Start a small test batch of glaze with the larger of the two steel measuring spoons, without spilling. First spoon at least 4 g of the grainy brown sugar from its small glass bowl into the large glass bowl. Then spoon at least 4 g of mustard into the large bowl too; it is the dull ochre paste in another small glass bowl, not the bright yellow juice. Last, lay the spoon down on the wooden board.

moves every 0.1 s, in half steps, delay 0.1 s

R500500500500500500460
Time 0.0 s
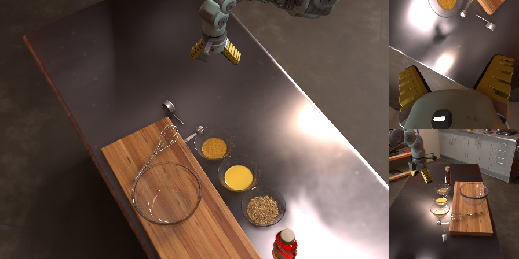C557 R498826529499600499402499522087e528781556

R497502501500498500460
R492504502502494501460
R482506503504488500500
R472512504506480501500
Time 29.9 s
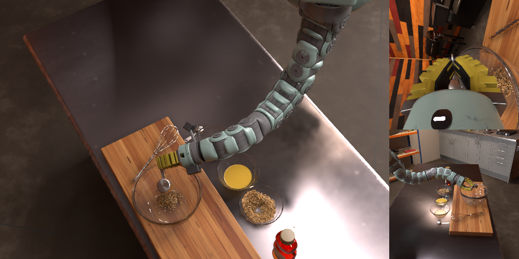C557 R457858460405530491523586545000e537851493

R521464527535490501500
R528470534538490500500
R535476543539490501500e520506532
R539486550539490501500e522510540
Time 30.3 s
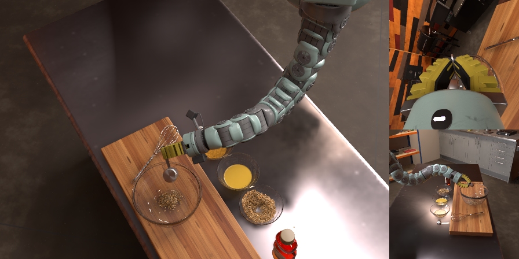C557 R462851466406532491518572567000e540851499

R542494554538492500500e519510549
R543496552538492500500
R545498553539490501500
R545500553539490501500
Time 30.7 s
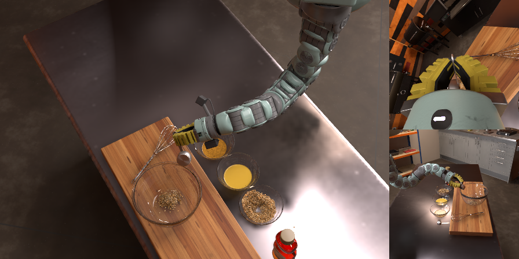C557 R470850476406534494514554583000e543853507

R544512551538490500500
R543528548536492499500
R542548547533492499500
R539564548531492500500
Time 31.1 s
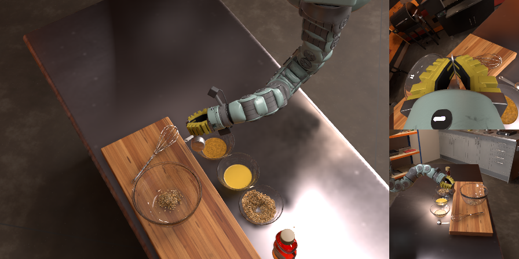C557 R480852487406535496507529595000e548854520

R538572545528494501500
R534568540526494500500
R524550529519496500500
R516532519512496500500
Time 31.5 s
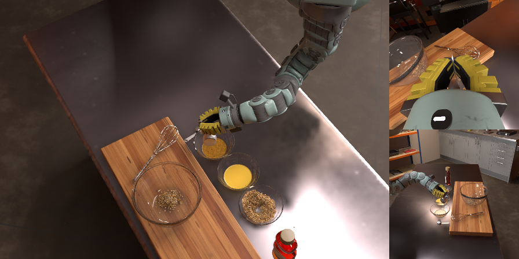C557 R488867497407536499502506600000e557859534

R507514507
hold
hold
R500508500501500498500
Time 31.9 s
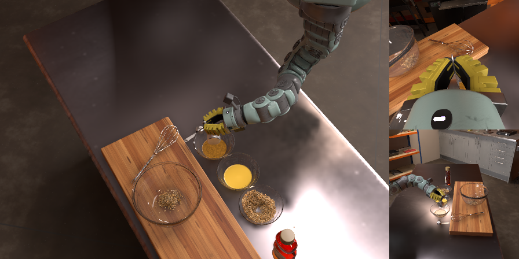C557 R490870498406535499500503600000e558859535

R500518500
R500532500503500499500
R500542500
R501548498504500500500
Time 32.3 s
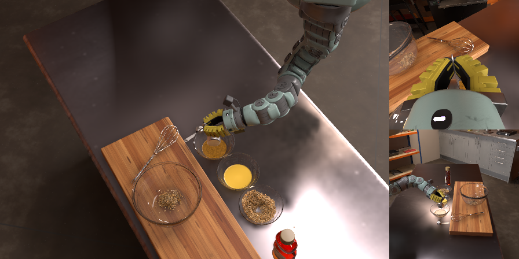C557 R490874498407536499500502600000e559860535

R501548498
R501536498503500499500
R502524501
hold
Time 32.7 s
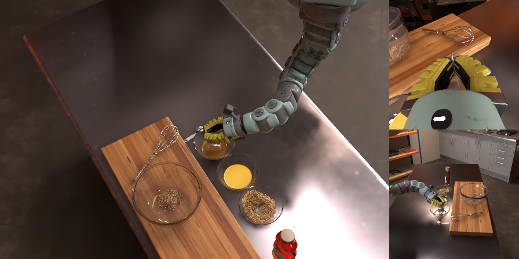C557 R490884498407536501500500600000e560864534

hold
hold
hold
R499502502
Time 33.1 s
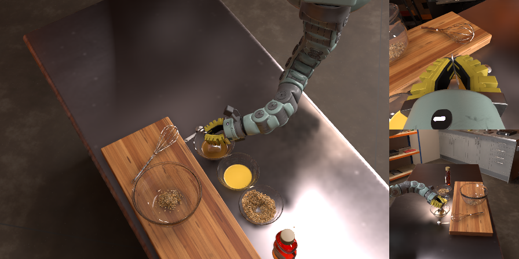C557 R490885498407536500500500600000e560864534

hold
R501500503
hold
hold
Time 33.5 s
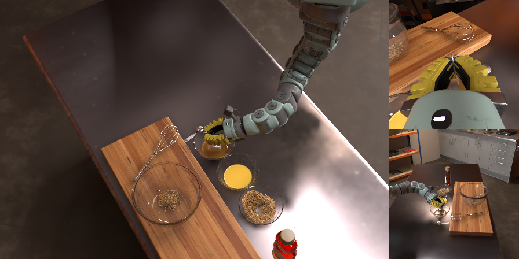C557 R490885498407536500500500600000e560864534

R499500502
hold
R501502503
R501502503
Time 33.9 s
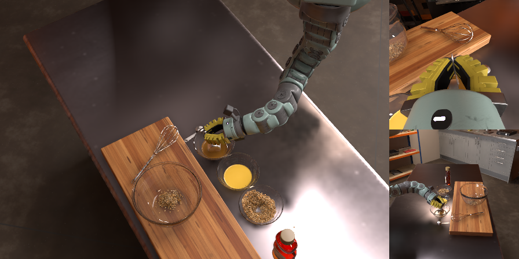C557 R490885499407536501500500600000e560864534

hold
R499500502
hold
R501500503
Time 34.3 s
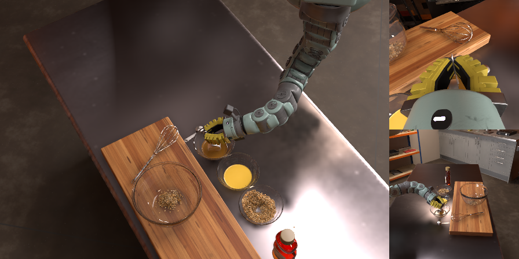C557 R490885499407536501500500600000e560864535

hold
R501502503
hold
hold
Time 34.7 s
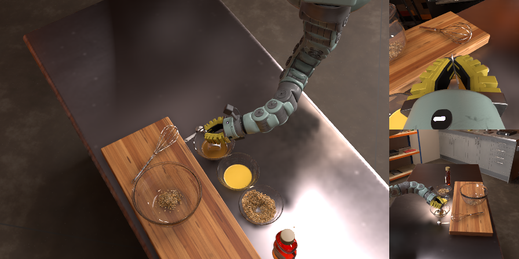C557 R490885500407536500500500600000e560864535

R501500503
hold
hold
R499500502
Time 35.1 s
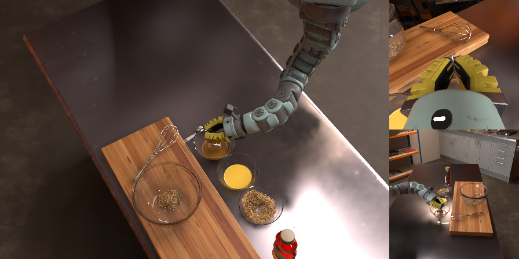C557 R490885500407536500500500600000e561864536

hold
R501502503
hold
R501500503
hold
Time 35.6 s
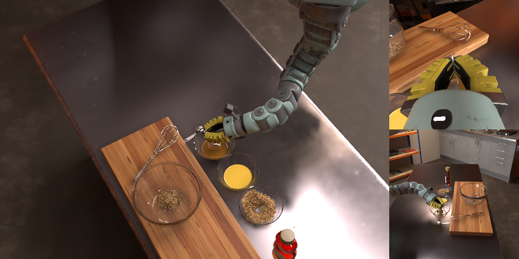C557 R490885501407536500500500600000e561864536

R501502503
R499502502
hold
hold
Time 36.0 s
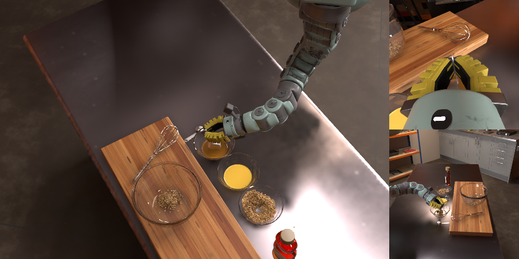C557 R490886501407536500500500600000e561864536

hold
R501500498504500500500
R501498498512500500500
R500496493521500501500
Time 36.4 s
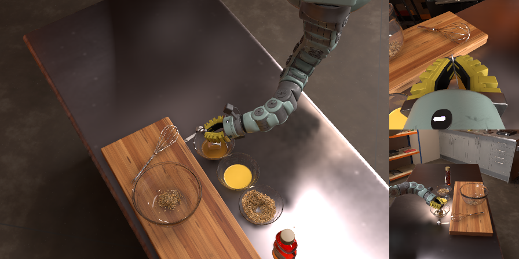C557 R490885501407536501500497600000e561864536

R500496488528500501500
R500496486535502501500
R498496480538500500500
R498496477538500500500
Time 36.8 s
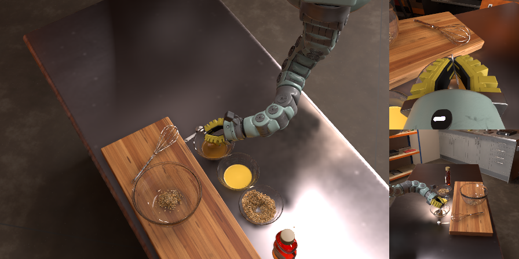C557 R490885499407535509501475597000e558864532

R500496477538500500500
R500494477539500501500
R498486473539502501500
R497474467535502501500
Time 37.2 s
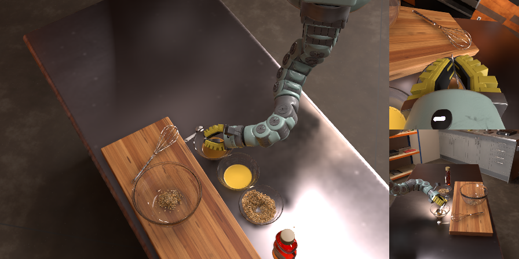C557 R490884494407530518500449586000e554864524

R495462462531500500500
R491446461526500500500
R486432458521500501500
R482428456516500501500
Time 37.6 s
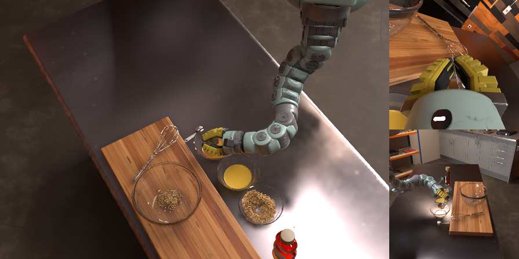C557 R488873485407526525500431572000e550860511

R478428451512496500500
R472434447506492499500
R466440441498488499500
R464446437494486499500
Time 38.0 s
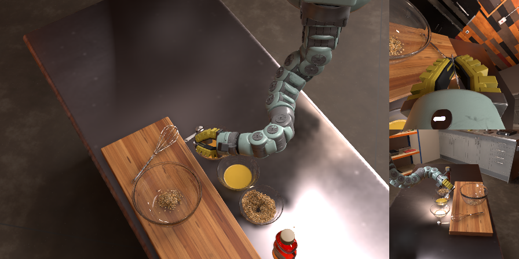C557 R483860475406525523497427568000e546854503

R463452435489484498500
R461464434489482498500
R459474430489480498500
R457488429489480498500
